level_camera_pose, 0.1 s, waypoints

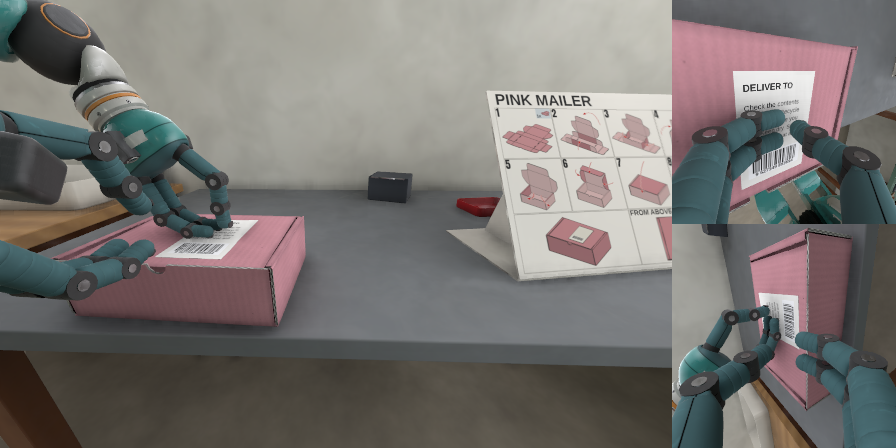R -171 72 186, 6 55 83, -5 84 -55, 20, tips 0 -19 146, 12 18 146, -12 18 147. L -163 113 302, 54 84 -1, 84 -54 -6, 4, tips 0 14 146, 12 -7 144, -12 -8 144. Base. Camera 203, 0 36 93, 100 0 0
R457518296506555583495584445020t500500500i500500500m500500500 L459528326554584499584446494004t500500500i500500500m500500500 B500500500

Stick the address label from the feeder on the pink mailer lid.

R457518297506555583495584445022t500500499i500500501m500499500 L461532324555584497583445494021i500482507m500485507
